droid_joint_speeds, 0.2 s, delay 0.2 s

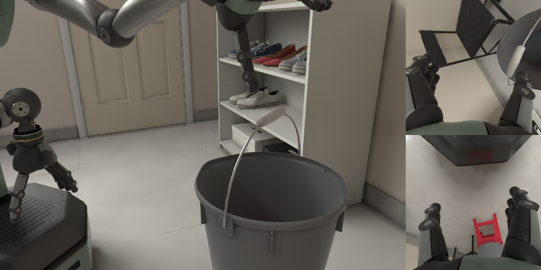R joints -12 -1 -27 113 -26 -104 -39, 328 -39 420, 0 0 -100, 0 100 0, 126, tips 0 -75 145, 23 74 147, 0 74 147, -23 74 147. L joints 60 1 -23 60 -27 -60 39, 873 55 771, 77 -17 -61, -60 13 -79, 126, tips 0 91 136, 23 -76 143, 0 -74 143, -23 -76 143. Torso joints 433. Camera 987 -477 814, -42 84 -34, 90 44 -4

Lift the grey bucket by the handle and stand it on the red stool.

[0.00, 0.00, 0.00, 0.00, 0.00, 0.00, 0.00, 0.00, 0.000, 0.000, 0.000, 0.000, 0.000, 0.000, 0.000, 0.000, 0.000, 0.000, 0.000, 0.000, 0.00, 0.00, 0.01, 0.02, -0.01, -0.01, 0.00, 0.00, 0.000, 0.000, 0.000, 0.000, -0.020, -0.009, 0.000, -0.014, -0.006, 0.000, -0.020, -0.009, 0.000]
